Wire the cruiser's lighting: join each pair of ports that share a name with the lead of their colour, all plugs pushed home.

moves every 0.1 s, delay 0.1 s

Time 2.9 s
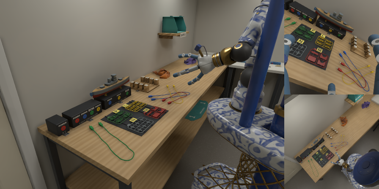C524 R548557456423544547554505584142t500418647i571541647m429541647e645486474

hold
R497500499t500506500i495497500m505497500
R491500497t500512500i490494500m510494500
R490500497t500511500i490494500m510494500
Rt500509499i491495499m509495499
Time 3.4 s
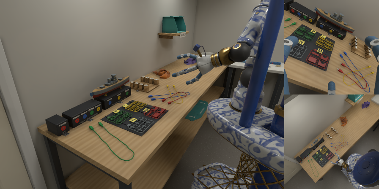C524 R545557455423544547554505584126t500429647i562536647m438536647e643486472

Rt500506500i491495500m509495500
Rt500505500i490495500m510495500
Rt500506500i490494500m510494500
Rt500507500i490494500m510494500
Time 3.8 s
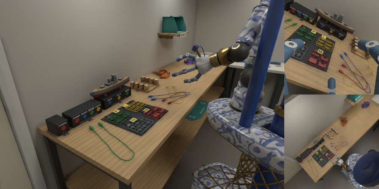C524 R545557455423544547554505584105t500436647i551530647m449530647e643486471

Rt500508500i490494500m510494500
Rt500508500i490494500m510494500
R500498500t500508500i490494500m510494500
R500492500t500508500i490494500m510494500e500492500
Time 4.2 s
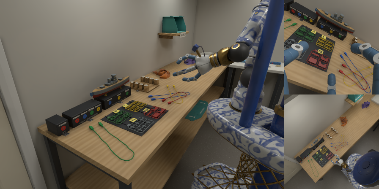C524 R545557455423544547554505584080t500446647i539523647m461523647e643486472

R500484500t500509500i489494500m511494500e500484500
R500477500t500510500i489494500m511494500e501479501
R500474500t500512500i489494500m511494500e502479502
R500475501t500512500i490494500m510494500e502479502
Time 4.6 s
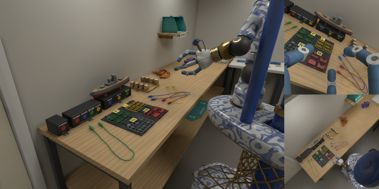C524 R545547455423544547554505584050t500460647i525515647m475515647e644478472

R500478501t500512500i495497500m505497500e500479501
R500479500t500513500i496498500m504498500e500479500
R500479500t500507500i498499499m502499499e500479499
R500480500t500503499i493496498m507496498e500479499
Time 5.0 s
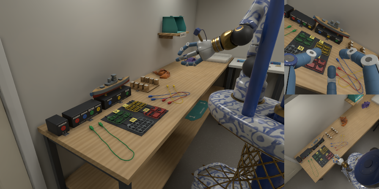C524 R545538456423544547554505584034t500473647i520512647m480512647e644469472

R500481500t500505498i490494496m510494496e499479499
R500484500t500504500i501500500m499500500e497479498
R501491500t500503500i499500500m501500500e497485498
Rt500500501i505503502m494503502
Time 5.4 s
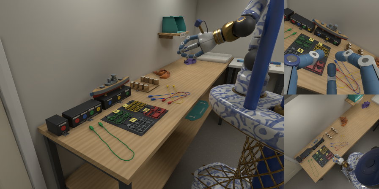C524 R545533456423544547554505584025t500476646i517510645m483510645e643461472

R500500500t500501500i503502501m497502501
hold
Rt500501500
hold
B499503505
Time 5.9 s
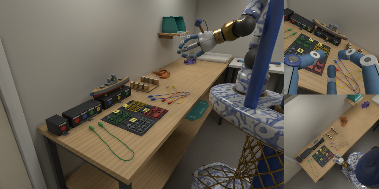C524 R545533455423544547554505584029t500477646i519511646m481511646e643461472

B497508517
B494514532
B492520545
B490526557
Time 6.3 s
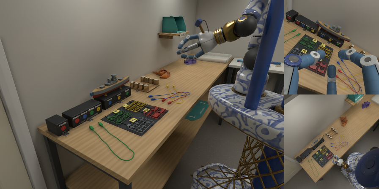C524 R542533446420544542549505587029t500477646i520512646m481511646e638461467

B488530567
B486533573
B485534576
B485535578
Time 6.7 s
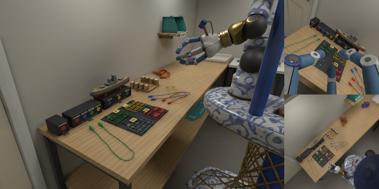C524 R536533412413544523528505596029t500477646i520512646m481511646e626461455

B485534575
B486532570
B488528562
B491523551
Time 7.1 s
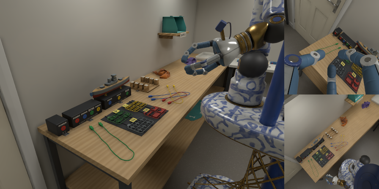C524 R537533382410544507510505599029t500477646i520512646m481511646e616461439

B493518539
B496511525
B498505511
hold
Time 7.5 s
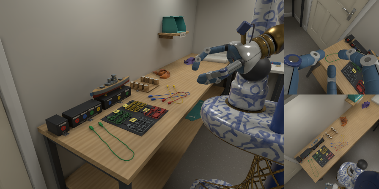C524 R539533366410544498500505600029t500477646i520512646m481511646e614461433

hold
hold
hold
R500501500
R500504501497502498500
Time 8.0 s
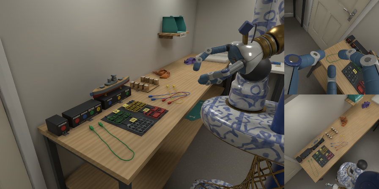C524 R539533366410544498500505600029t500477646i520512646m481511646e614461433

R499511501493506494500
R498520502489511490500
R498528501484516486500
R499535500478522483500
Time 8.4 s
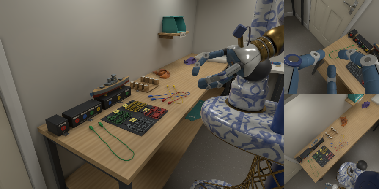C524 R539541367417555503516520597029t500477646i520512646m481511646e613461429

R500540498472529480500
R501544494467536478500
R500546489463543478500
R497545483459550478500
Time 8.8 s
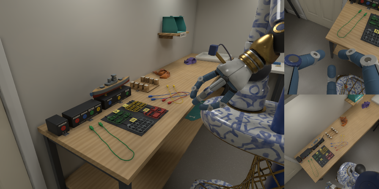C524 R540557365436577507559543568029t500477646i520512646m480511646e608462417

R490543476455558479500e474508471
R479538471452566480500e466510473
R465533469451573481500e461513475
R448527471450579483500e457516478
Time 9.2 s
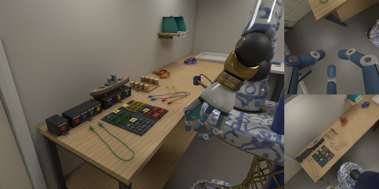C524 R534575354463593494589533468029t500477646i520512646m480512646e595466405

R430523480449584485500
R413518496449587488500
R400515516449589491500
R396514537450588494500
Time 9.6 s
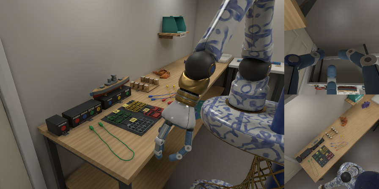C524 R503583348459587471496467406029t500477646i520512646m480512646e575476399

R400515557452586498500
R410515573454583502500
R427516581458578507500
R446517584464572510500e466529513
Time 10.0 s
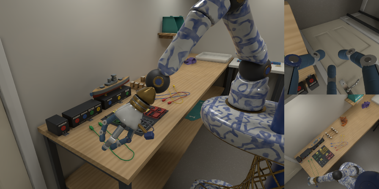C524 R463589374430570486429430502029t500477646i520512646m480512646e557488402

R465519581470566511500e471528511
R482520574475559511500
R496520565480553511500
R507520556484547510500
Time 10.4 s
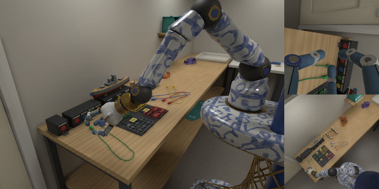C524 R450597408426561526480442579029t500477646i520512646m480512646e546499406

R514519546488541509500
R517517537492534507500
R516514527495527505500
R513510519497520504500
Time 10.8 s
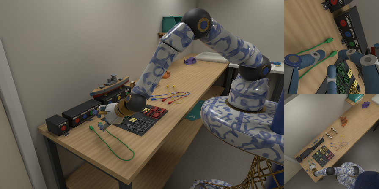C524 R457606428443560556536457583029t500477646i520512646m480512646e542506407

R509507511498513503500
R505503505499506501500
hold
hold
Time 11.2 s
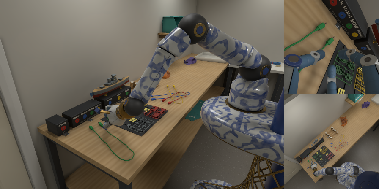C524 R459608432448560561547460579029t500477646i520512646m480512646e541507407

hold
hold
R492501506
R484503513
R480506518
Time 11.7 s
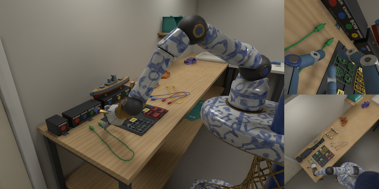C524 R456608434449560561547460579029t500477646i520512646m480512646e539509409

R480508518
R480511517
R482515516
R488515511
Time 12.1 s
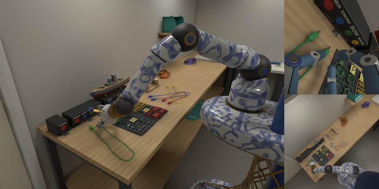C524 R448613441449560561547460579029t500477646i520512646m480512646e535517413

R494512506
R498507502
hold
hold
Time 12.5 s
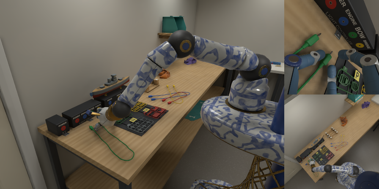C524 R446617443449560561547460579029t500477646i520512646m480512646e534521413

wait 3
R500501500
R500503500
R500504500
R500504500
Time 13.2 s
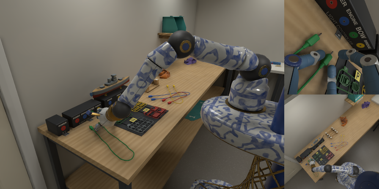C524 R446617443448560561547460579029t500477646i520512646m480512646e534521413

R500503500
R500503500
R500500500
Rt500498501
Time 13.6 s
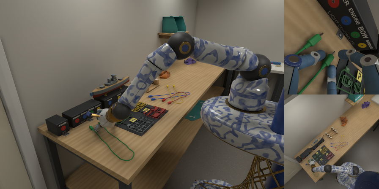C524 R446618443448560561547460579029t500478646i520512646m480512646e533522413

hold
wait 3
R500501501t500502500i498499500m502499500
R500502501t500504500i496498500m503498500
R501503501t500504500m503498500
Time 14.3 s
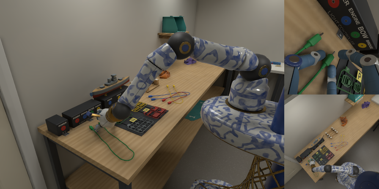C524 R446618443448560561547460579026t500480646i518511646m482511646e533522413

Rt500504500i496498500m504498500
R500502501t500503500i496497500m503498500
R500502501t500503500m503498500
Rt500503501i496497500m503497500
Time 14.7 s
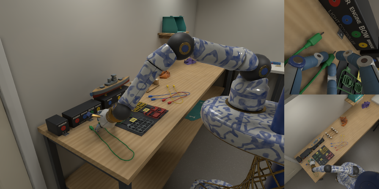C524 R446619443448560561547460579016t500485646i514508646m486509646e533522413

Rt500498501i496498500m501499500
Ri496498500m499500500
Ri496498500
Ri496497500
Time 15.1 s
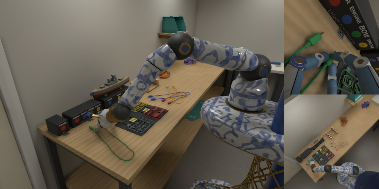C524 R446619443448560561547460579012t500485646i510506647m486509646e533522413

Ri496497500
Ri495497500
Rt500500501i498499498m501498499
R500499500t500503499i495497496m505496497
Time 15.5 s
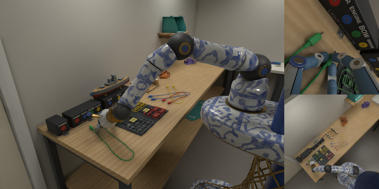C524 R446619443448560561547460579009t500486646i506503646m486509646e533522413

R500487500t500506497i492495494m509493495
R500472501i494497496m508495496
R502454503t500504498i498499499m506496498
R504443505t500504498
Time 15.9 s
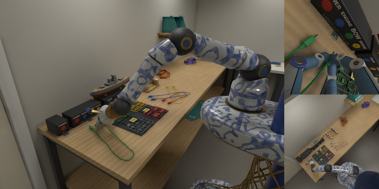C524 R447609444448560561546460579005t500486645i503502644m488508645e536514415

R506436509500499500500t500505498m506495497
R508435513500498500500i497498498m507494496
R512435518500498500500t500506497i496498498m508494495
R515438522501498501500t500507497m508493495
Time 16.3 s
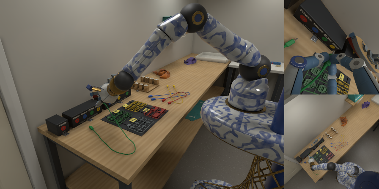C524 R450582448446560559545460580005t500486645i504502644m488508646e546494421

R519442528501497501500
R522446533501497501500
R526452539501496500500
R529459543501496500500
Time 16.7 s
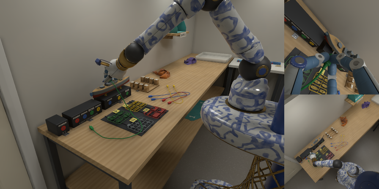C524 R460560461442558557541460582005t500487646i504502645m488508646e563478428

R532469549501495501500t500505498i500499500m504495497
R533480553501495502500
R533495556501495502500m504494497
R533508556501495501500t500505497
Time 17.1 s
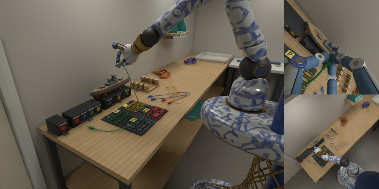C524 R473551483437556554536459584006t500486646i504502645m488508646e577470434

R531522553501495500500
R527533549501495500500
R520543543500495501500
R515550538500495502500
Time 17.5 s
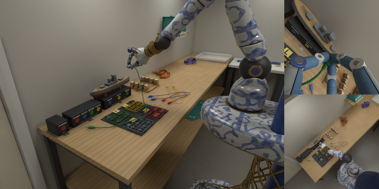C524 R485566505433555550529458586006t500486645i504501645m487508646e578472449

R511555531500496502500t500506497i499499499m506494496
R507559527501497501500t500507497i498499499m507493496
R502561522501497501500t500508496i497498499m508492495
R499562517
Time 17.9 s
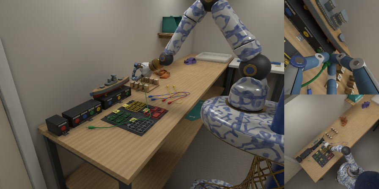C524 R488588515430553548527458587005t500486645i504501645m488507646e572486470

R498557512
R497550508i498499499
R497538505
R497526503
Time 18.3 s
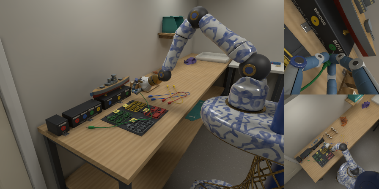C524 R486610519430553547526458587005t500487645i503501645m488507646e564502481

R498513501t499507497i499499499m506493496
Rt500506498i501500500m505494497
R500500500
Rt500506497
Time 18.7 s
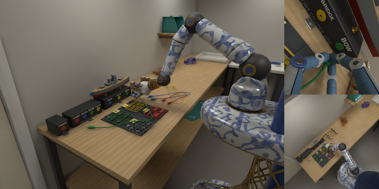C524 R486612519430553547526458587006t500486646i504502645m487508646e563506482

Ri499499499m506493495
R499499503500500501500t500508495i497498498m508491494
R497498507501499502500i496498498
R495498507
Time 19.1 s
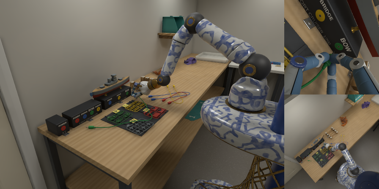C524 R485612521429552547526457587005t500487645i504501645m488507645e563506483

R493499505i498498499
R493499503
R494499503
R495500504
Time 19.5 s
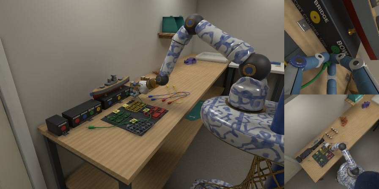C524 R482611523428551547526457587005t500487645i504501645m488507645e563507483

R496501503
R498502503
R498503504
R498502504
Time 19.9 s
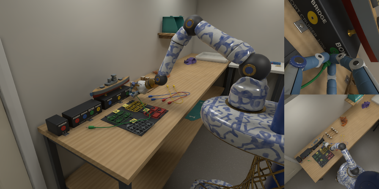C524 R481612524428551547526457587005t500487645i504501645m488507645e562509483

R497501503t499509496
R496500502
R495499503
R495499504t499510495m509491494
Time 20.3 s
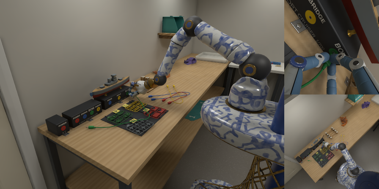C524 R480612525428552547526457587005t500487645i503501644m487507645e562509484

R495500504t499511494i497498498m511490493
R495501504t499512493i495497497m512489491
R495500503t499513493m513489491
Rt499513493
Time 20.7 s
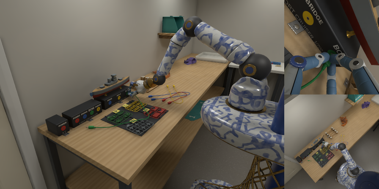C524 R479612526428552547526457587004t500487645i503501644m488507645e561510484

Rt499512494
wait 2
Rt500507497i498498499m507494496
Rt500501500i499500500m501499500
R497501502t500499500i501501500m499500500
R498501501t500499500i502501500m499501500
R500500500t500498499i503502500m499501499
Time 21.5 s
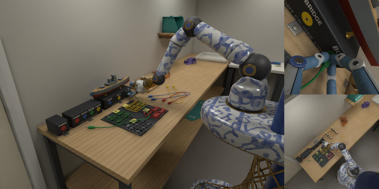C524 R478613526428552547526457587006t500485645i503501644m486508645e561510484

R502499500i503502500m498501499
R504501498501500501500t500498500
R507502496t500499500m499500500
R510504494501501502500m501499500
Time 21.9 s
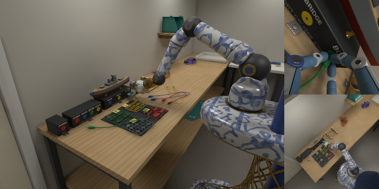C524 R480613525428550547526457586011t500483645i506503644m484509644e561510484

R510503494t500499502i502502503m498501502
R507503495t500501502i500501503m501500502
R504502497t500502501i504502502
Rt500505500m503499500
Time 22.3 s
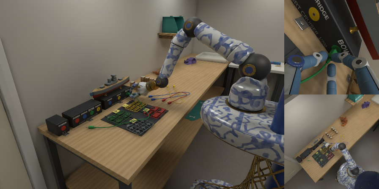C524 R483614523427549548528457586014t500483647i508505647m484509646e562510484

Rt500505500m504498500
Rt500505500m504498500
Rt500505500m504498500
R498499502t500505500m504498500
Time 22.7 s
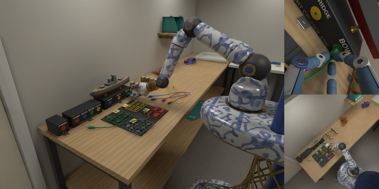C524 R483614523428549548528457586009t500488647i511506647m488507646e562511484

R497498503t500499500m504497500
R495498504t500502499i497499499m503498499
R493498505501500501500t500506496i493496496m507496495
R492498506m506497496
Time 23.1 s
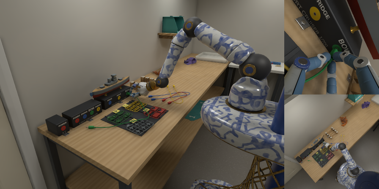C524 R483614524428550548528457586007t500489647i510505646m489505647e562511484

R491497507t500507497i495497497
R491497507t500506498i496497498
R490498508i495497498
R492499507
